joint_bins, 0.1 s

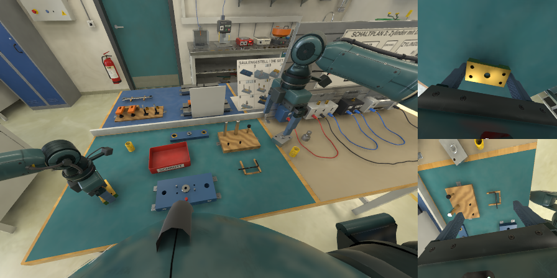R joints 96 62 -84 104 96 -100 129, 443 -304 233, 1 0 -100, -100 -8 -1, 110. L joints 97 65 -123 112 -97 64 -3, 395 317 33, 0 0 -100, -77 -64 0, 86. Torso joints 432. Base. Head -10 45. Camera 110 -13 520, 70 -12 -71, -17 -99 0

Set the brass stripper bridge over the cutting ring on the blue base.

128 128 128 128 128 128 128 255 131 118 127 135 128 128 156 176 128 128 128 128 128 128
